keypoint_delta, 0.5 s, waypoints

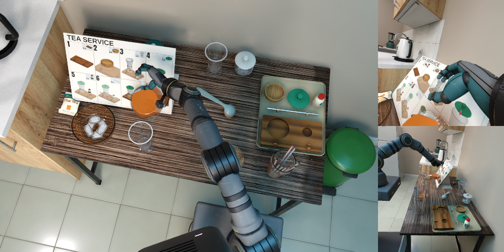R -183 1119 616, -72 68 14, -28 -47 84, 39, tips 13 12 105, 19 63 105, 3 65 105. Base. Camera 1363, -1 93 37, 100 1 0

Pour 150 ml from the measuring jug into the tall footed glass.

R427493482480476520481474480t506536488i498477493m500489497
